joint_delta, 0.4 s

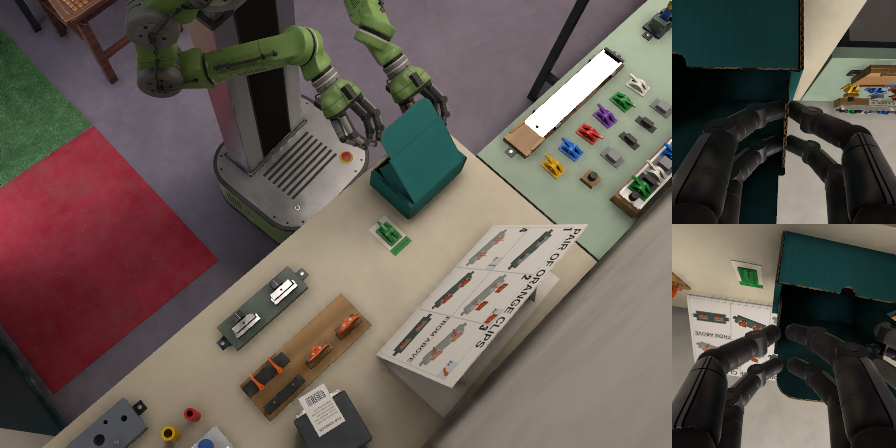R joints -46 -52 30 126 113 79 111, 389 -109 158, 84 -6 -54, -3 99 -15, 4, tips 18 -10 146, 18 10 147, -18 10 147, -18 -9 147. L joints -37 -31 19 115 130 62 112, 468 42 117, 85 -9 -51, 11 99 0, 0, tips 18 8 144, 18 -5 144, -18 -6 144, -18 7 144. Torso joints 743. Base. Camera 774 -694 1364, -24 29 -93, 76 65 1

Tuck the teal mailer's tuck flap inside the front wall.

R498499515571569587101497t500512495i500484493m500484493r500518492 L500489518485499492506500t500486492i500521488m500522487r500476485 T502 B500500500
